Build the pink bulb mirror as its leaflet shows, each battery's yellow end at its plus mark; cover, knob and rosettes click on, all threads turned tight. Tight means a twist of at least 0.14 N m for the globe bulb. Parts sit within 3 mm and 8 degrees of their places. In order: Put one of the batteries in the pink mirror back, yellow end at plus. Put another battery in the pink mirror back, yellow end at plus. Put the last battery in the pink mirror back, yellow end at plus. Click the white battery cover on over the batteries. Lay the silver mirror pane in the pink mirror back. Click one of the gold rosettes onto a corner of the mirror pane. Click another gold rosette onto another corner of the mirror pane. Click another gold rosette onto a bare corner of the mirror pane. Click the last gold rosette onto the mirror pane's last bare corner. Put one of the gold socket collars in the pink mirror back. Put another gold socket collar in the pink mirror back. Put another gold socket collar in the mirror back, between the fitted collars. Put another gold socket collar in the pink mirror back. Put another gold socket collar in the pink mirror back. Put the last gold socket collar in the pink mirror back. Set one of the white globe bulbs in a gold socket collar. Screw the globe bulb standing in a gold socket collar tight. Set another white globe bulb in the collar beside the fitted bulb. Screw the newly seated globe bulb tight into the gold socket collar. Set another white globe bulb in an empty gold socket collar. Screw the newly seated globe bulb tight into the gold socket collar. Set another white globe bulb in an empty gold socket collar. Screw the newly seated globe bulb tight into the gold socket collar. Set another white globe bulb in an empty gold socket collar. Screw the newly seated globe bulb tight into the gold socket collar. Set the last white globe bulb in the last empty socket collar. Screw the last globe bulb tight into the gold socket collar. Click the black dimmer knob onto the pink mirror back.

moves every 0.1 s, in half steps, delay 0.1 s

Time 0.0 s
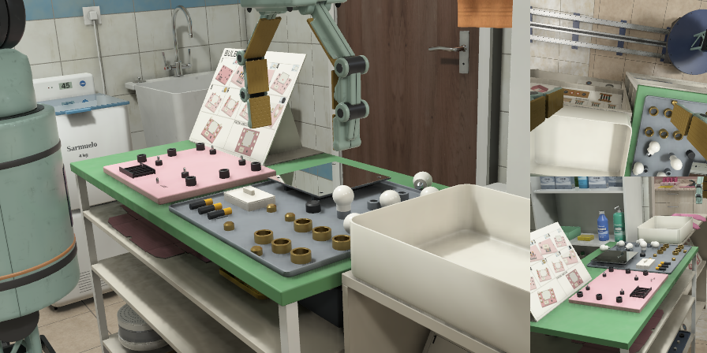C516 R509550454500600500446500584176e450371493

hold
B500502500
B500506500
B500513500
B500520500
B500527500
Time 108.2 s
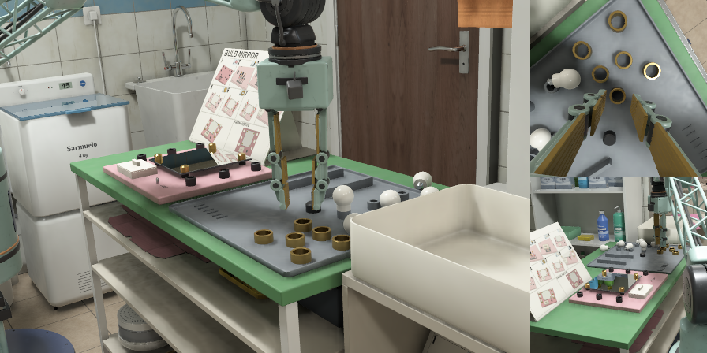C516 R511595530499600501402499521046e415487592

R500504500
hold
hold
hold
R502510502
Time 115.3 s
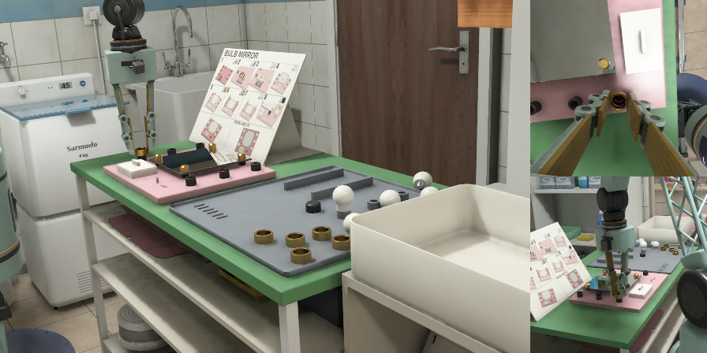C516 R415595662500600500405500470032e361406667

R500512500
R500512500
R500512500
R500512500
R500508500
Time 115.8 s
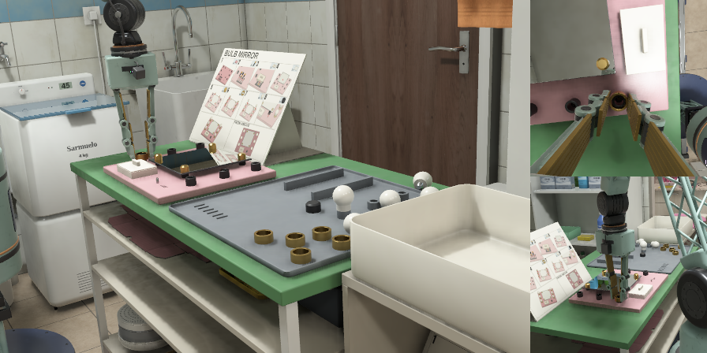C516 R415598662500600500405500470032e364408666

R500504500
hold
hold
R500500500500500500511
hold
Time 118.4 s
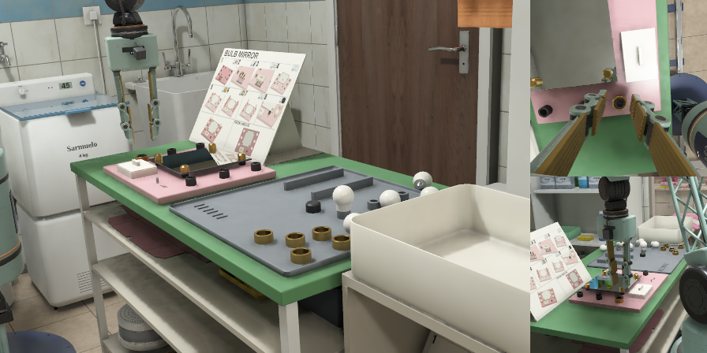C516 R420586654500600500405500470044e357402660

B500448500
B500442501
B501437501
B501435500
B500435500
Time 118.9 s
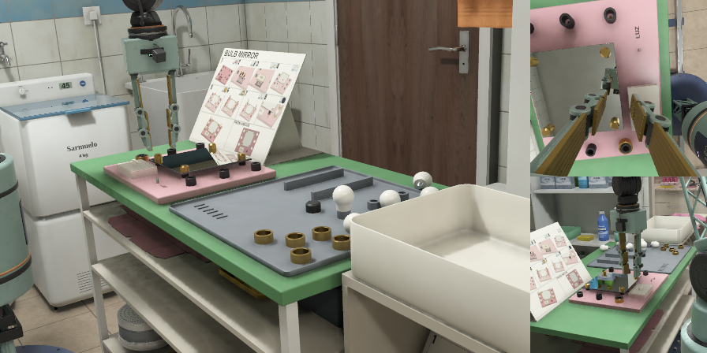C516 R437586628500600500405500470044e374402634

B499436500
B500438501
B501443501
B500449500
B499456500
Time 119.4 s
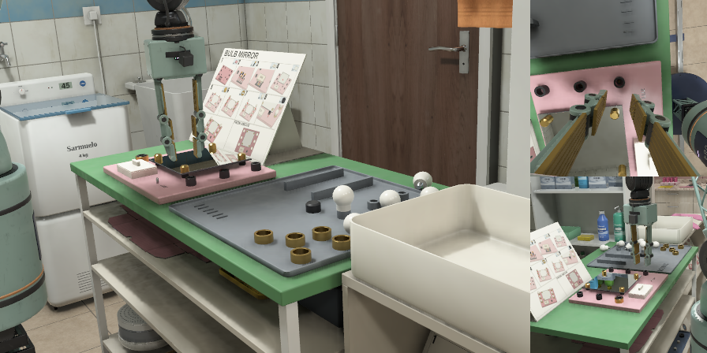C516 R452586604500600500405500470044e388402612

B500465500
B501475500
B500485500
hold
hold
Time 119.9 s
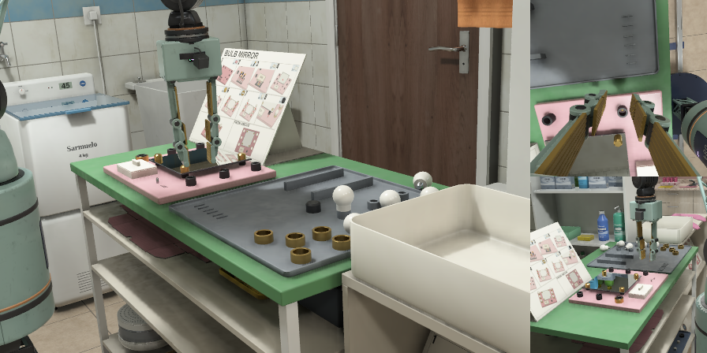C516 R460586592499600501405500470044e397402597

hold
hold
hold
R507502484500504500503
R516502466500508500500
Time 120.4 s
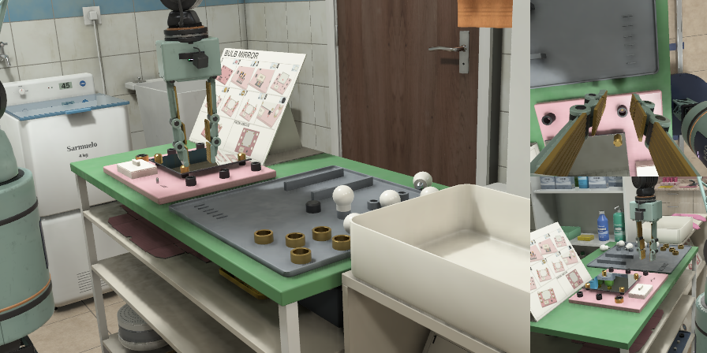C516 R459586592500600500405500470044e397402598

R528504444500510500500
R533504428500514500500
R540506415500518500500
R543506408498520500500
R546506403496520499500
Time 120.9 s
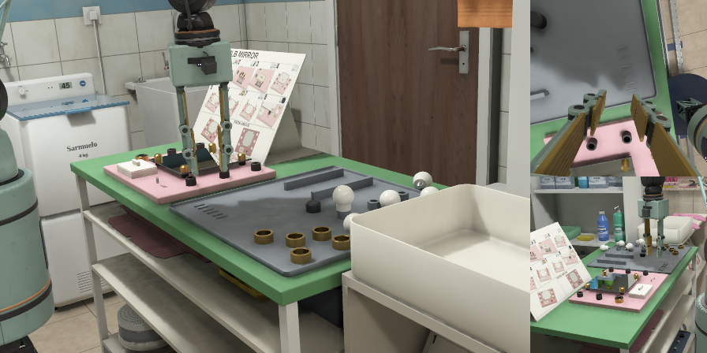C516 R468587574499600502402500482047e402405589

R546506403496520499500
R546506403496520499500
R546508403496520499500
R546506403496520499500
R546506403496520499500
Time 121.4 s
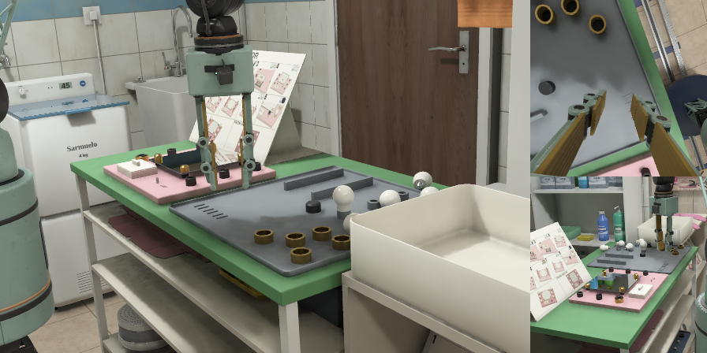C516 R480589549499600502400499500047e411411575

R546506403495520497500
R544508404495520497500
R544508410496518499500
R541512419496516499500
R528522446494512499500
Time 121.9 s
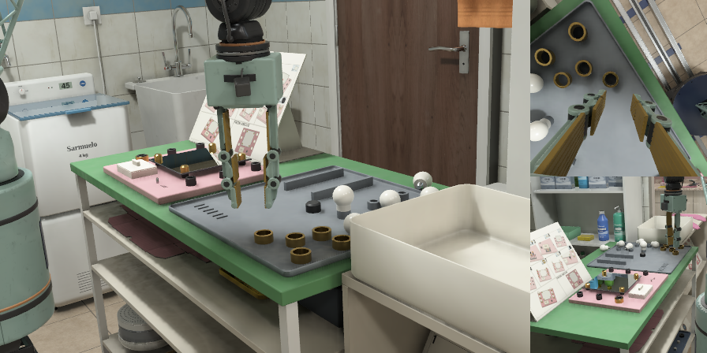C516 R491591524499600502402498518047e419419561

R513532473
R505528493495502497500
R502514498
R500502500
hold
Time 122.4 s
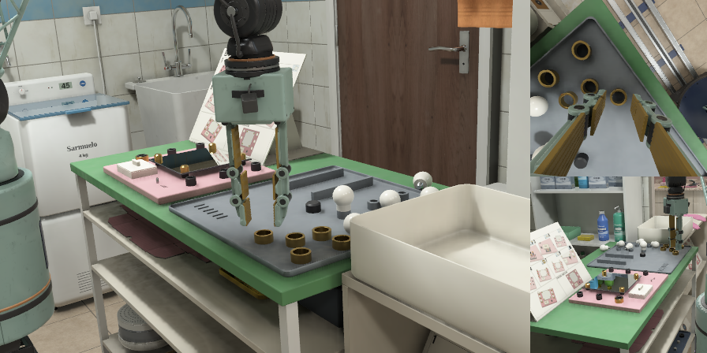C516 R494596519500600501402499522047e424425555

hold
hold
R500510502
R500522502
R500532500
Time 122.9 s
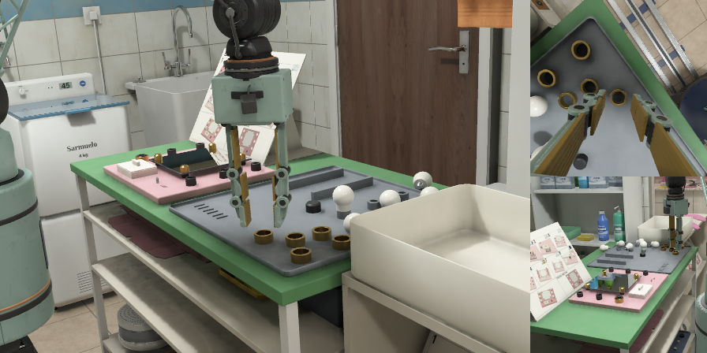C516 R494598519500600500402500522047e424425555

R500532500
R500524500
R500512500
R500504500
hold
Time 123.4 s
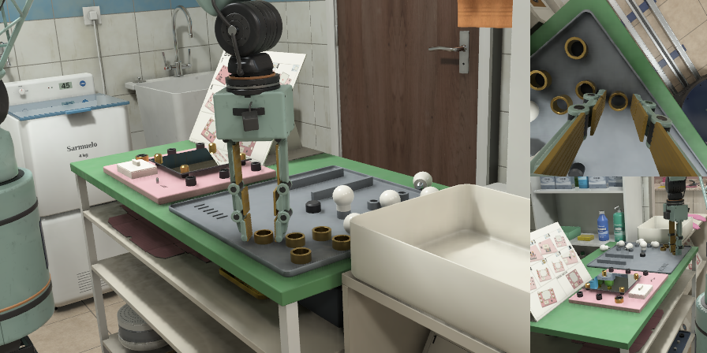C516 R494603519500600500402500522047e427428554

hold
R498500500500500500478
hold
R500500500
hold
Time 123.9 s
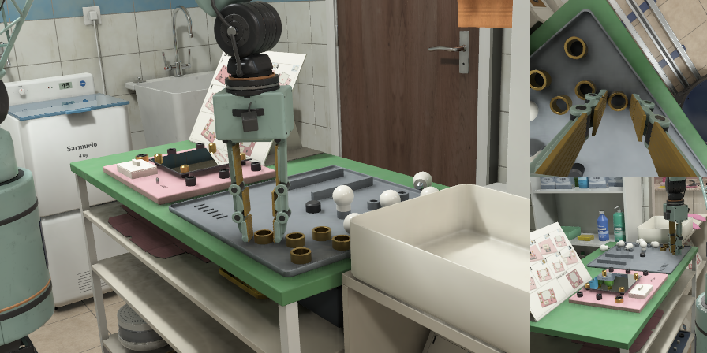C516 R494604519500600500402500522036e427428554

hold
hold
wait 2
R500480500
R500458500
R497432507500498500500
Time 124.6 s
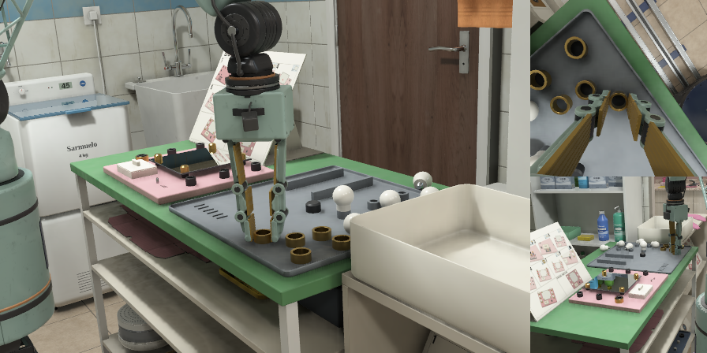C516 R494601519500600500402500522032e425426555

R496426519500496500500
R486440554500490502500
R476468588500484502500
R472490607500480502500
R469496612500480502500
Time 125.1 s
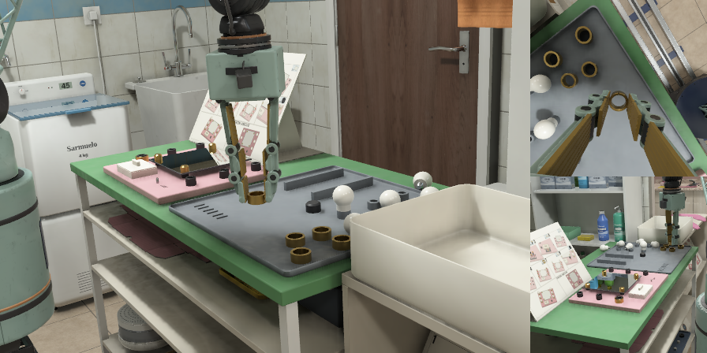C516 R491588529501600499401501515032e417417564

R469500612502480502500
R469502614505480503500
R469502614505480503500
R469502614505478503500
R469500614504478501500
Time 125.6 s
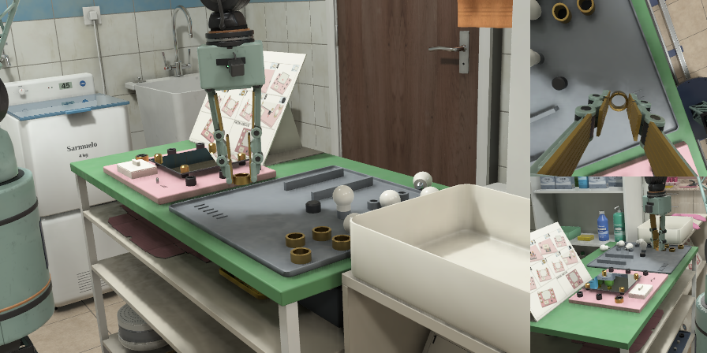C516 R483587562500600498400500495032e411410584

R471500612506480501500
R469500612506480501500
R469502612507480503500
R469500614505480503500
R471500614504478501500
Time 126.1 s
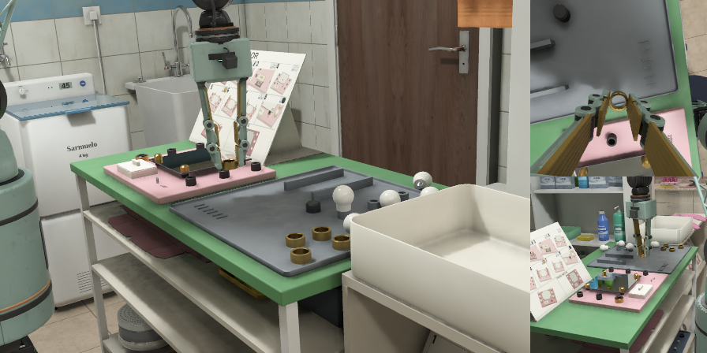C516 R475587591501600498403500477032e406406599

R469502614504478501500
R469502614506480501500
R469500614507480503500
R469500612507480503500
R469500612507480503500
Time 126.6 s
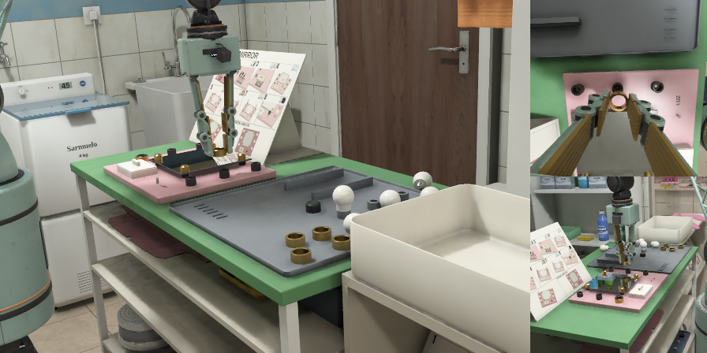C516 R468587618501600497408500460032e402404612

R469502614507480503500
R469502614505480503500
R469502614505478503500
R469502614507478503500
R469500614507480503500
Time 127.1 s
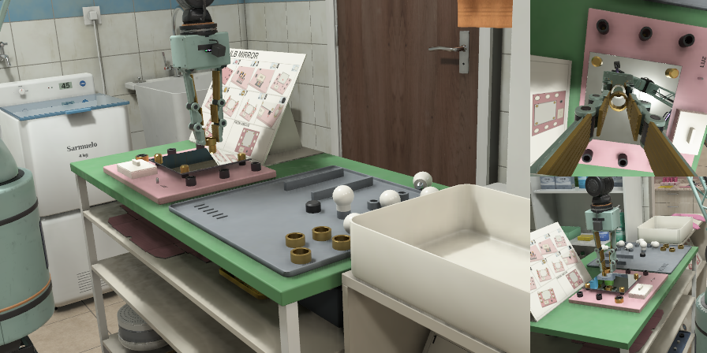C516 R459587650501600497418499442032e397404630

R471502614507480503500
R469502614505480503500
R472504607507480503500
R476510594506482501500
R483526560
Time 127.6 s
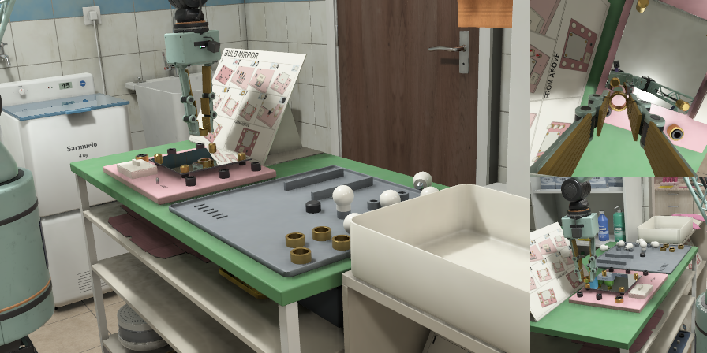C516 R453587676501600498429499430032e395406642

R492540530505496503500
R500532508
R500518502
hold
hold
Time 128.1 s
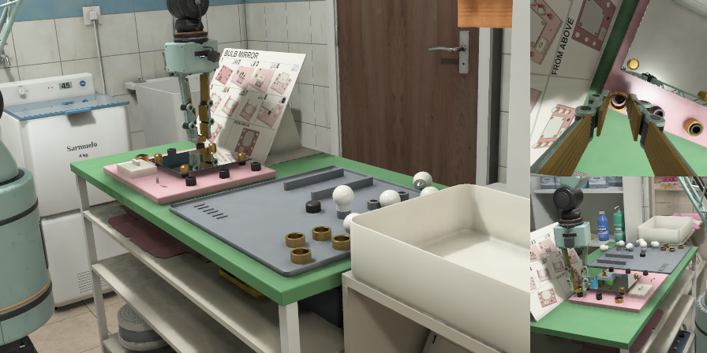C516 R450594685499600500432499426032e399410648

hold
hold
R500502498
R500504498
R500508498
R500510500
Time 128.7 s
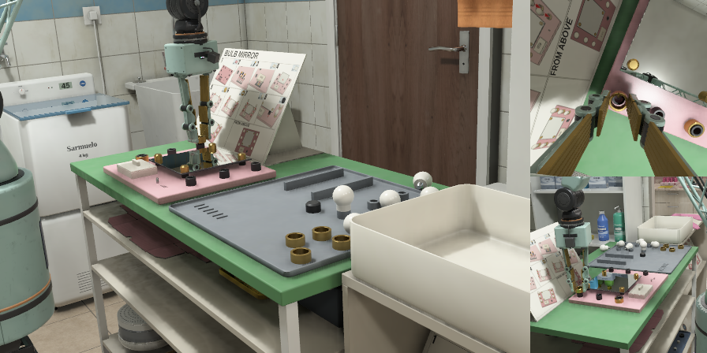C516 R450595684499600500432500426032e399410649

R500512500
R500512500
R500512500
R500512500
R500512500
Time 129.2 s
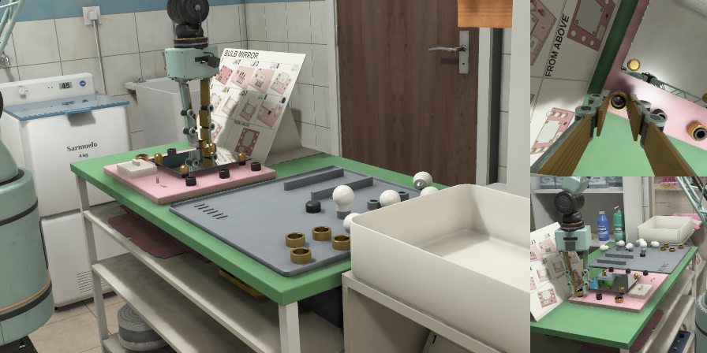C516 R450598684499600500432499426032e402412650

R500510500
R500508500
hold
hold
hold
hold
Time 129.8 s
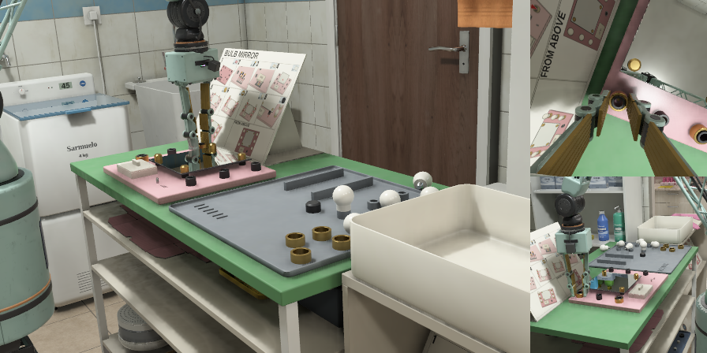C516 R450600684499600500432500426032e403412651

hold
hold
hold
hold
R500500500500500500511
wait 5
R500480500
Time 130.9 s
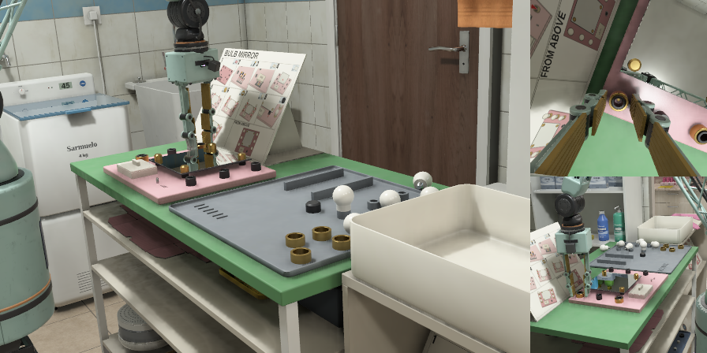C516 R450600684499600500432500426044e403412651

R500462498
R505446483500502500503
R513448463500508500503
R523462430500516500503
R531484406500520500500
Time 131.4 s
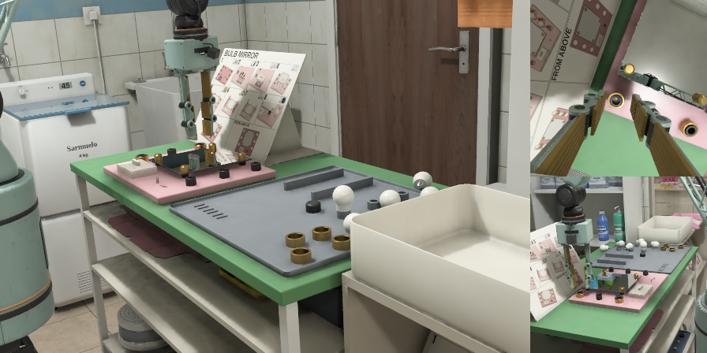C516 R452590681500600500431500428047e397407644

R536500393498522500500
R538502391498524500500
R536502393496524501500
R536502391496524499500
R536500393496524499500
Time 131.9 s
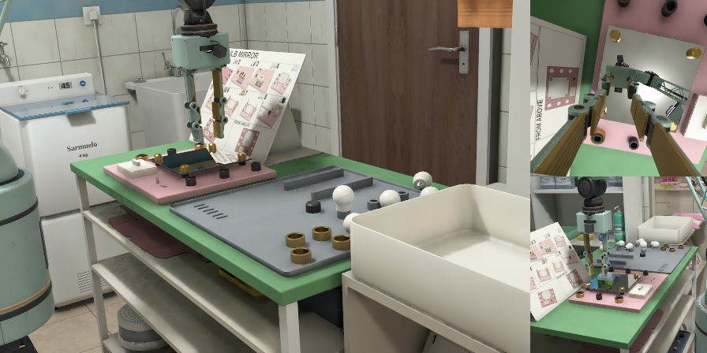C516 R460588654499600502417501444047e400405629

R536500391494524499500
R538502393494524499500
R536502393494522499500
R536502391494522499500
R536502391494524499500
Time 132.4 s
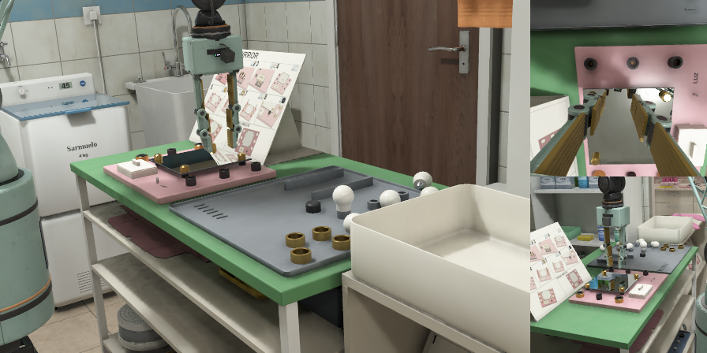C516 R470588626499600503407500462047e405406614

R538502391494524499500
R538502391494524499500
R536502393494522499500
R536500391493522497500
R538502393493524497500
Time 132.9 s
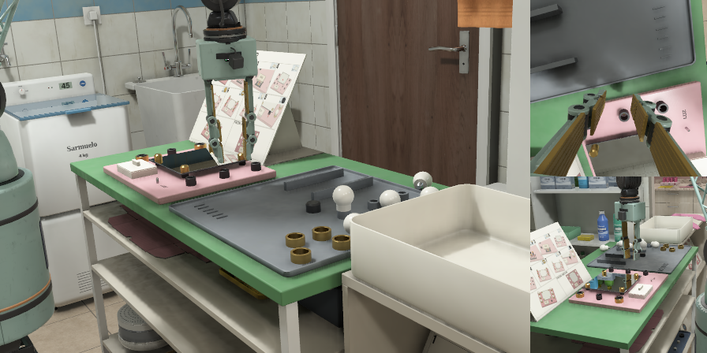C516 R480588595499600502401499485047e411409596

R536502391496524499500
R538502391496524499500
R538500391494524499500
R538502393494524499500
R538502393494524499500
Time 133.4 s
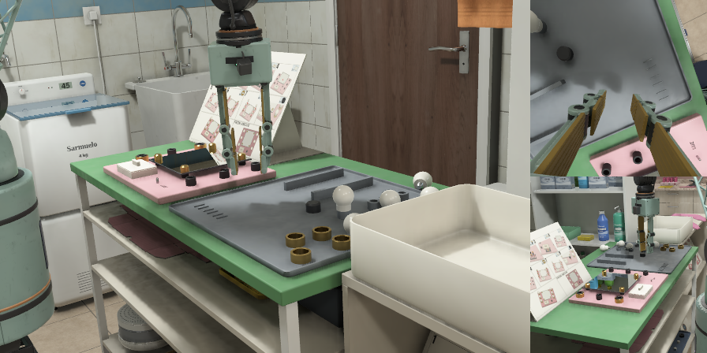C516 R489588567499600502400499507047e416413582

R536502391496524499500
R538502393496522499500
R538502391496522499500
R538502393496524499500
R538502391496524499500
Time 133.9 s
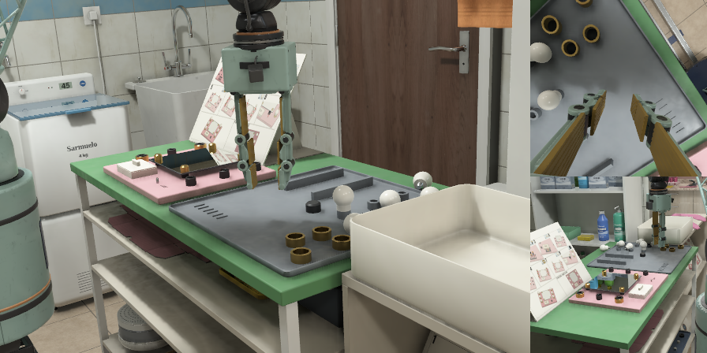C516 R498588539499600502404499527047e422420566

R536504393496524499500
R535510399496522499500
R530520415496518499500
R520534447493510497500
R508544480493504497500
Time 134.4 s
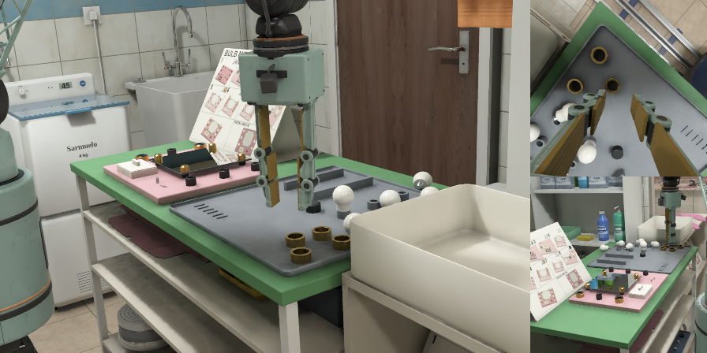C516 R507590514499600502411498545047e429429553

R502534498
R500518500
R500504502
hold
R502502500500500500500
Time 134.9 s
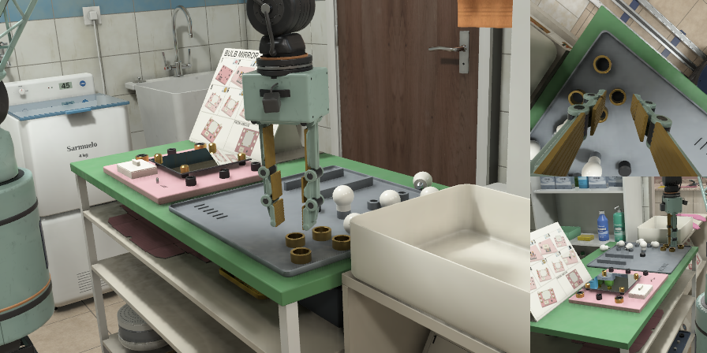C516 R507596513500600500411500546047e431431553

R500500500
R500502500
R500510500
R500522500
R500530500
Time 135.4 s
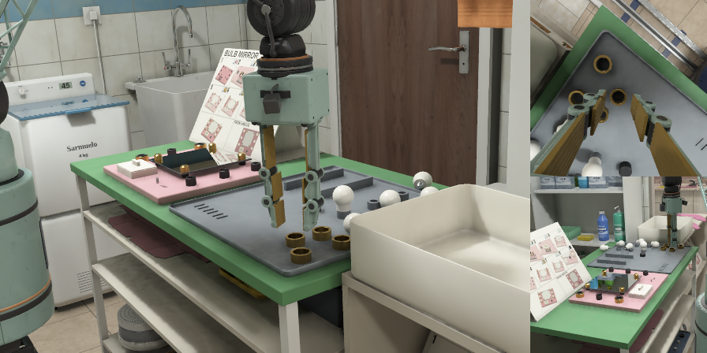C516 R507597513500600500411500546047e431431553

R498532500
R500524500
R500514500
hold
hold
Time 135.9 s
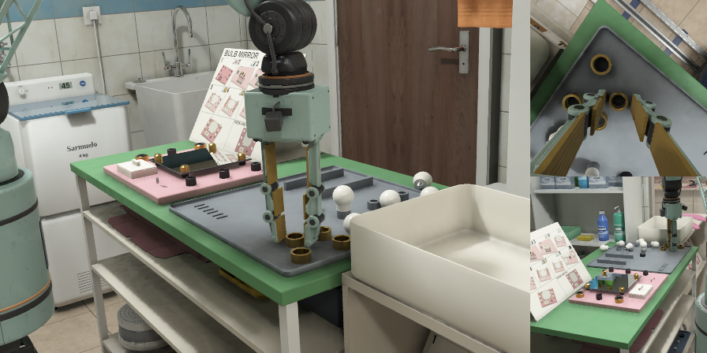C516 R507603513500600500411500546047e434434551

hold
R500500500500500500478
hold
hold
hold
hold
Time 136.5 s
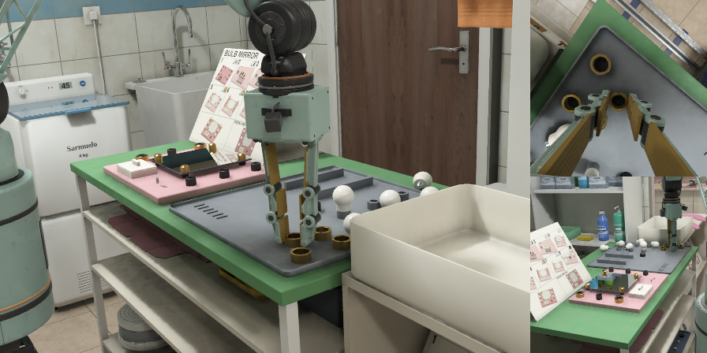C516 R507603513500600500411500546033e434434551

hold
hold
R500500500500500500490
hold
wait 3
R500482500
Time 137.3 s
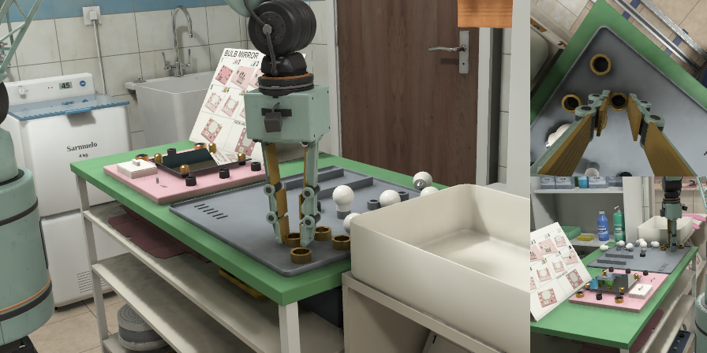C516 R507603513500600500411500546032e434434551

R500460500
R497434505
R492426514500498500500
R478440545500492502500
R464464578500486502500
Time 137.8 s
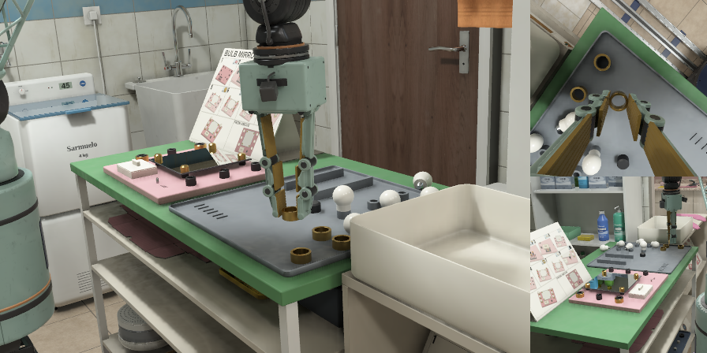C516 R506590515501600500411501545032e428428555

R456488598500482502500
R450494601502480502500
R450500601503480504500
R450500601505480503500
R452500601505482503500
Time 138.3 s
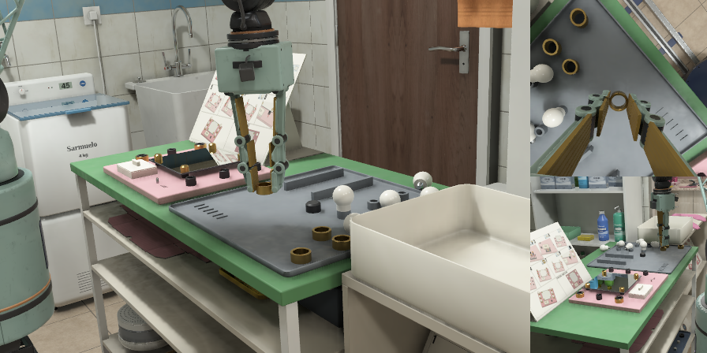C516 R493587543501600498404501528032e417415572

R452500601505482503500
R453500603505480503500
R452500601503480504500
R450500601504482501500
R450500601504482501500
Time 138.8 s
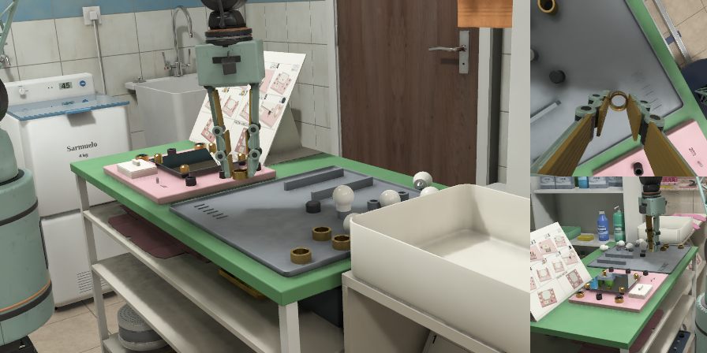C516 R482587567501600498401501512032e411410584

R450500601505480503500
R453500603505480503500
R453500603505480503500
R451500603505482503500
R452500601505482503500
